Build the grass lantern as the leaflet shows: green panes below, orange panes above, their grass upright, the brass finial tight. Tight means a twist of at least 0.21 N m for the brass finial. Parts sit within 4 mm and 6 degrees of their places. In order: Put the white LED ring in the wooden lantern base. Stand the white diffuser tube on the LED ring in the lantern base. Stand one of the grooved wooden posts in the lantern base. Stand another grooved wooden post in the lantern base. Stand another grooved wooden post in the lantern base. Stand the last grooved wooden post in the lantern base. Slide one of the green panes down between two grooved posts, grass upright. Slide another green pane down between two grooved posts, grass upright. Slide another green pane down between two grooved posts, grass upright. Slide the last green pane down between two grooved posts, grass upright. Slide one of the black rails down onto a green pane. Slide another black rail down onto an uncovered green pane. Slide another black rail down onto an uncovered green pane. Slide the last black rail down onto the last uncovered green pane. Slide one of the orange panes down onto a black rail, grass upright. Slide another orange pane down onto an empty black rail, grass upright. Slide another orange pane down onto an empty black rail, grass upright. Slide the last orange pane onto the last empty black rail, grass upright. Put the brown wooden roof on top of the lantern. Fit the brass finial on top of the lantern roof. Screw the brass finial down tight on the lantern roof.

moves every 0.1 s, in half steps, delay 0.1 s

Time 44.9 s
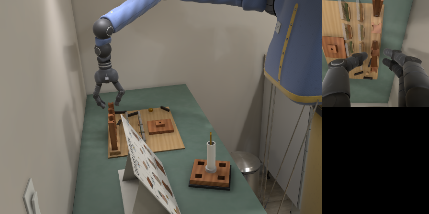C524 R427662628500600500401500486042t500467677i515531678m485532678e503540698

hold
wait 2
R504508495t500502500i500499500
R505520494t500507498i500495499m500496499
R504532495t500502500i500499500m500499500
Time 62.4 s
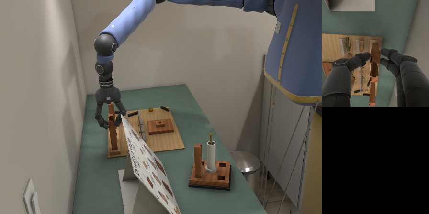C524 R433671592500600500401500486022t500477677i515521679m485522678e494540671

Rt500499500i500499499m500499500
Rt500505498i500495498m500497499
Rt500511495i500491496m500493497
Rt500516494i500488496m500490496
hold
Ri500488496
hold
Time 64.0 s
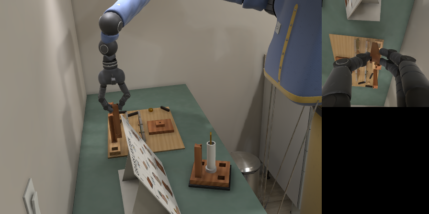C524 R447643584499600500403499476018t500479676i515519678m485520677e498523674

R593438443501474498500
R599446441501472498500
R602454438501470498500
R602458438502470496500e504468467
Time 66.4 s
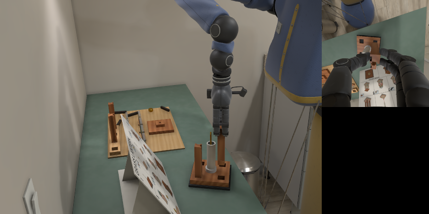C524 R545655524501600502482502402018t500479676i515519678m485520677e500520608

R504556500
R503532499
R502514501
hold
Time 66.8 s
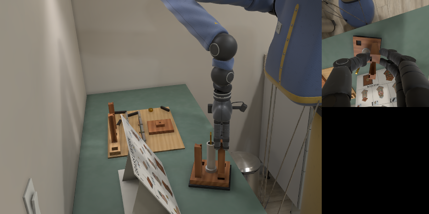C524 R546664525501600501482501402018t500479676i515519678m485520677e498528607

R503496499
hold
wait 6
R503500499
hold
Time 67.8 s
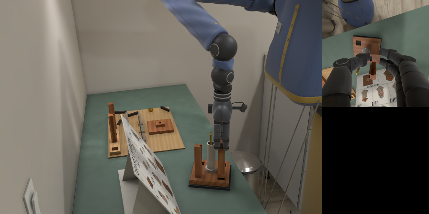C524 R546664525501600501482501402018t500479676i515519678m485520677e498528607

hold
hold
R501498498
R501500498
R502502496
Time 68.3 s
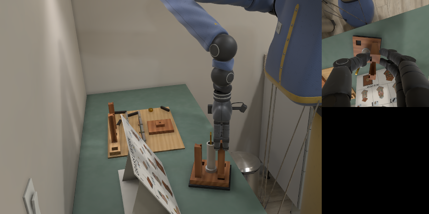C524 R545664524501600501482501402018t500479676i515519678m485520677e498528607

R503504497
R503504499
R503506499e499500502
R503508499
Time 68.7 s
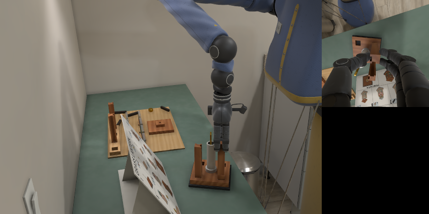C524 R545666524501600501482501402018t500479676i515519678m485520677e498528606

R503508499
R503508499
R503508499
R504508502498500499500
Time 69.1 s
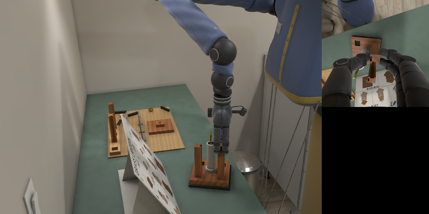C524 R545668524501600501482501402018t500479676i515519678m485520677e498530605

R505508504497502501500
R505506504497502503500
R504506502
R501506498500500500500
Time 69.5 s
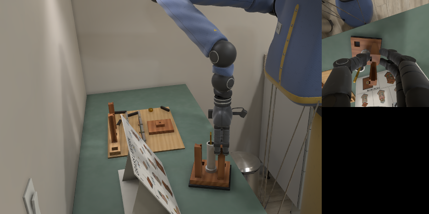C524 R546670525500600499481499402018t500479676i515519678m485520677e498532607

R501506498
R503504499
R503498499
hold
hold
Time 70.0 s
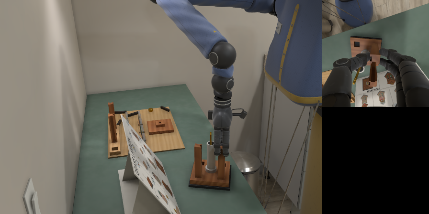C524 R546670525500600499481499402018t500479676i515519678m485519677e497532607

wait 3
Rt500509497i500492497m500493498
Rt500503499i500497499m500498499
Rt500499500i500501500m500501500
Rt500498500i500502500m500502500
Rt500497500i500503500m500503500
Rt500496500i500505500m500504500
Rt500494500i500507500m500506500
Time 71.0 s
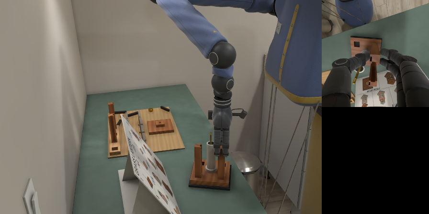C524 R546671525500600499481499402025t500475676i515523678m485523678e497532607

Rt500496500i500505500
hold
Rt500499500
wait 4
R503494499
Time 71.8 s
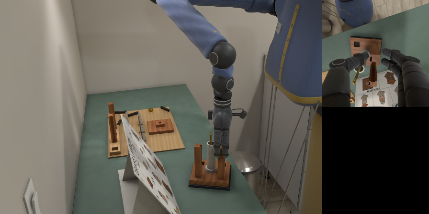C524 R546670525500600499481499402035t500471676i515528678m485528678e497532607

R503478499
R500456500
R492430508
R482416521e504434550
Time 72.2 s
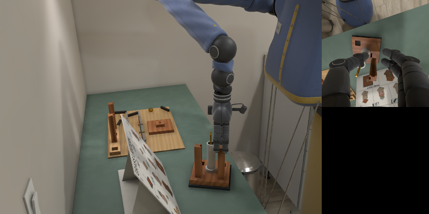C524 R545661526500600499481499402035t500471676i515528678m485528678e498526610

R457422542500498500500
R435440563500496500500
R421462579503494499500
R413482586503492499500e495480614
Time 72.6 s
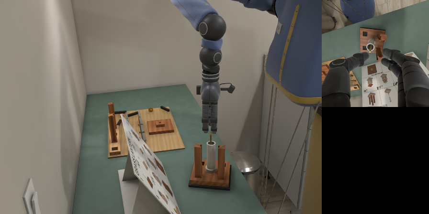C524 R532648539500600499484499401035t500471676i515528678m485528678e498515631

R409496586502492501500e498488613
R409502586502492501500e500498609
R413506586502492501500e504500605
R413508586501492503500e509502598
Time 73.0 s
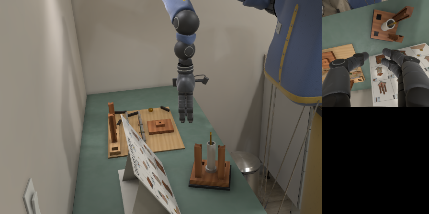C524 R511648559501600499490499400035t500471676i515528678m485528678e498513655

R413510586501492503500e511506594
R411508587502492501500e512506586
R411508587502492501500e514506576
R410508585502492501500e516506573
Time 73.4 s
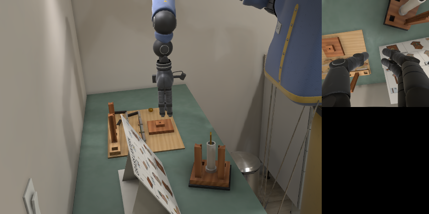C524 R491651579501600499497499400035t500471676i515528678m485528678e501514675

R412506585501492503500e516508566
R412506585501492503500e516506557
R412508585501492503500
R411508587503492503500
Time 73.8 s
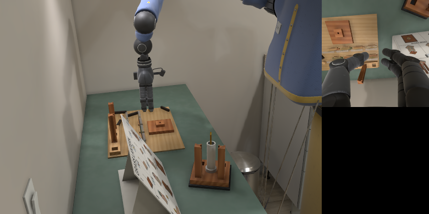C524 R467653602501600499504499400035t500471676i515528678m485528678e505515689

R411506587504492502500e509528548
R411506587502492501500e506544546
R411508587501492503500e506530536
R413510588501492503500e504528526
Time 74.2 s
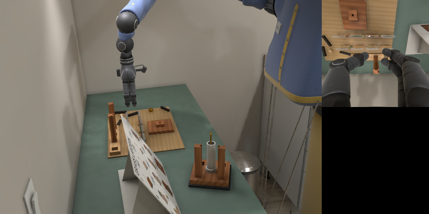C524 R450655620501600499510499400035t500471676i515528678m485528678e507521699

R412508584501494503500e499546526
R415510583503496503500e496546518
R425514574e493530501
R439516558502498501500e491524491
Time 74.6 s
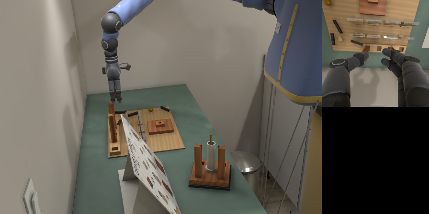C524 R429659640501600499514499401035t500471676i515528678m485528678e507528703

R463516534e491518490
R485514513e492518492
R497506501e495512496
hold
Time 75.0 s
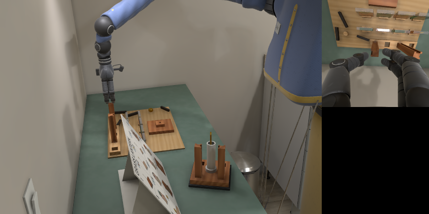C524 R425661644501600500514499401035t500471676i515528678m485528678e506530703

R503496497
hold
hold
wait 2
R502496496
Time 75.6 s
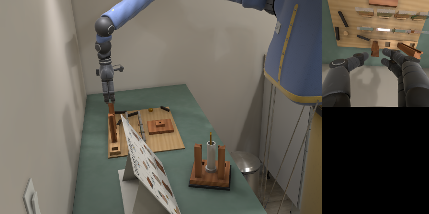C524 R425661644500600500514500401035t500471676i515528678m485528678e506530703

hold
R503496497
hold
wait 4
R503506499
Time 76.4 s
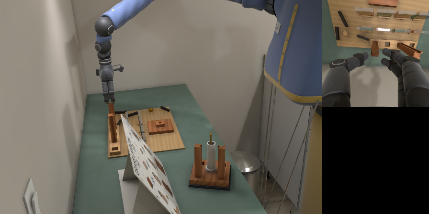C524 R425661644500600500514500401035t500471676i515528678m485528678e506530702

R502518501e495534502
R502532501e496550509
R502540501e494550504
R503532499
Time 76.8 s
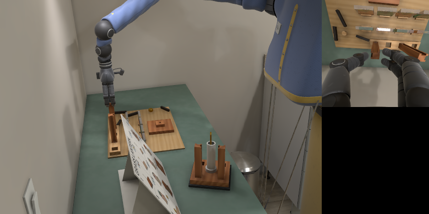C524 R425668644501600500514500401035t500471676i515528678m485528678e506538704

R503516497
R504504495501500503500
hold
hold
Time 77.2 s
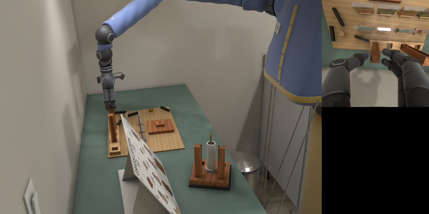C524 R425671644500600500514500401035t500471676i515528678m485528678e505539704

R503498499
hold
hold
R503496499t500504500i500494499m500496500
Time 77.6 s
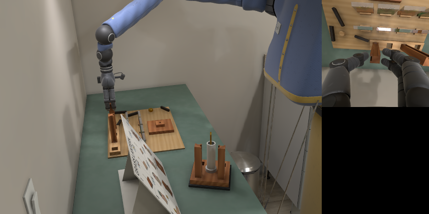C524 R425671644500600500514500401035t500471676i515528678m485528678e505539704

Ri500494499
Rt500504500i500495500
Rt500504500i500496500m500496500
Rt500504500i500496500m500496500
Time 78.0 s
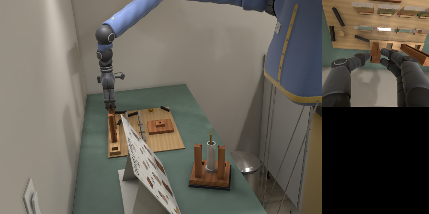C524 R425671644500600500514500401025t500475676i515522678m485524678e505539704

Rt500504500i500495500m500496500
Rt500499500i500501500m500496500
Rt500501500i500499500m500501500
Rt500506498i500496498m500497499
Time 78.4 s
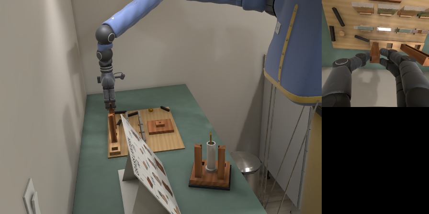C524 R425671644500600500514500401022t500476677i515521678m485521678e505539704

Rt500513496i500491497m500493498
Rt500515494i500489496m500490496
Rt500513495m500490496
Rt500513495i500488496m500489496
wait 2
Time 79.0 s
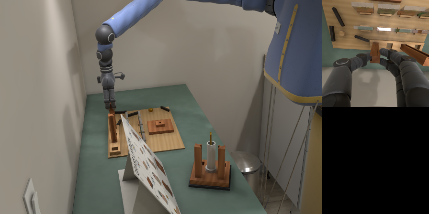C524 R425671644500600500514500401018t500479676i515520677m485520677e505539704

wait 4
R503480499
R505464498
R512442492
R523428482500496500500
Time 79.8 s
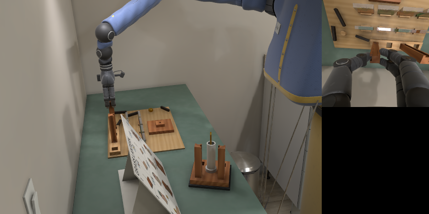C524 R425666644500600500514500401018t500479676i515520677m485520677e507536705

R548430462500486500500e508460501
R574444443501474498500e509458500
R587462432501458498500e504470495
R592478427501444498500e501476492
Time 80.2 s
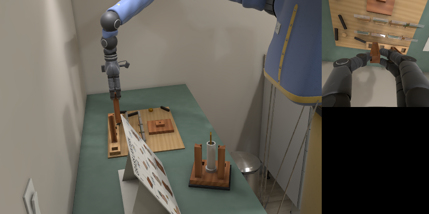C524 R437653635499600500529500404018t500479676i515520677m485520677e510526707

R591490429501436498500e499476487
R591494429499434497500e496482481
R591498429499436497500e493486477
R590500431501436498500e490490474
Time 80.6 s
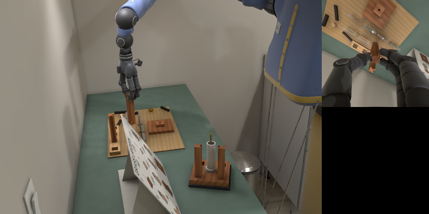C524 R457652619499600500570501429018t500479676i515520677m485520677e509520703

R592500431501436498500e489486466
R592500431499436497500
R590500431499436497500
R590500431499434497500
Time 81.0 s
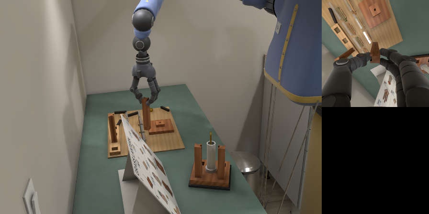C524 R477652605499600500596501471018t500479676i515520677m485520677e506517695

R590498431499436497500e485486445
R590498431501436498500
R590498431500436500500
R590500431499436497500
